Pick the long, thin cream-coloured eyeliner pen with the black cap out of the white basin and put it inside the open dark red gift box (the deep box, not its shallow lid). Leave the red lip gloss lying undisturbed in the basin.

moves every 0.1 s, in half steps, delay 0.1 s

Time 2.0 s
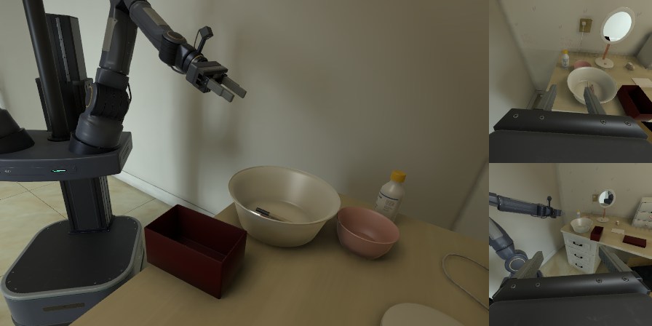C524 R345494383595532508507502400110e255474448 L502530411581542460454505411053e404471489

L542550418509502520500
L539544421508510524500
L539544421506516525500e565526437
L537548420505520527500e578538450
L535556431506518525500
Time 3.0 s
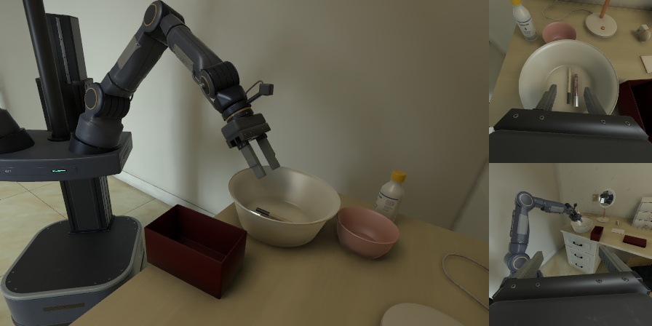C524 R346494383594532508507502400110e255474448 L521563373554575462444499417053e443489453

L510530493
L503510497501498499500
hold
hold
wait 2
L497496503
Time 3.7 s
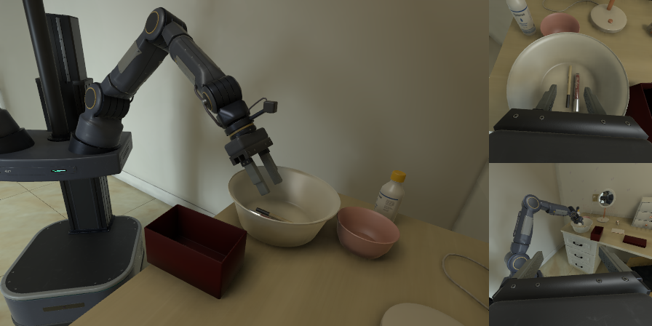C524 R346494383594532508507502400110e255474448 L523569371555577466447500415053e446493447

hold
L497496503
hold
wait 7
L510508495500500500462
L521518490
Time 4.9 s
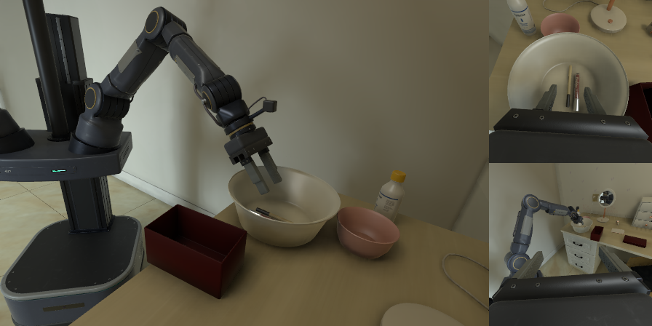C524 R346494383594532508507502400110e255474448 L523569371555577466447500415053e445493447

L528524488
L529524489
L529526489
L529526486
L524526489
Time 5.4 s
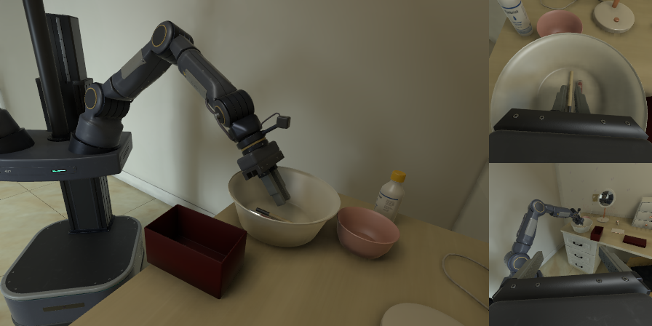C524 R346494383594532508507502400110e255474448 L531577367554577466447500415015e451501443

L517524494
L508520497
L504520498
L500516500
L499514501
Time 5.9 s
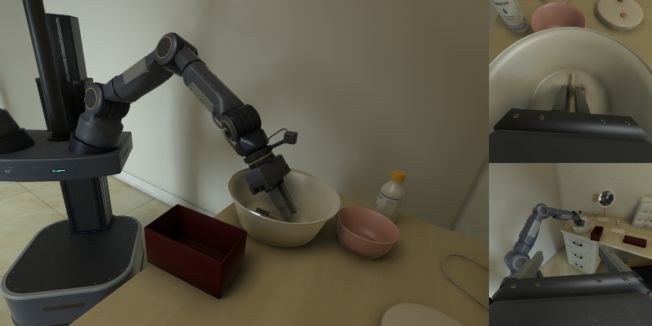C524 R346494383594532508507502400110e255474448 L535584366554577466447500415015e454508440

L499512501
L499512501
hold
L497500500
hold
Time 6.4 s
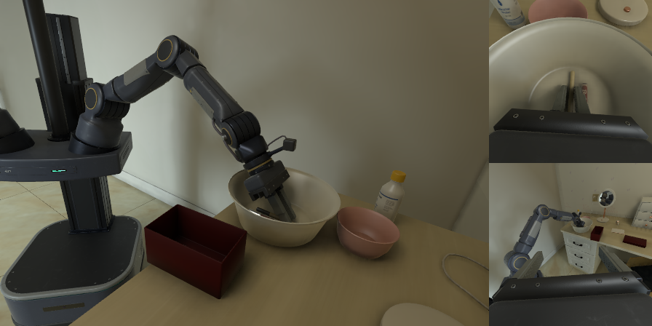C524 R346494383594532508507502400110e255474448 L535587366555577466447500415015e455510439

L499498501500498500492
L499498501
hold
hold
L499498501500500500497
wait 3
L499478501
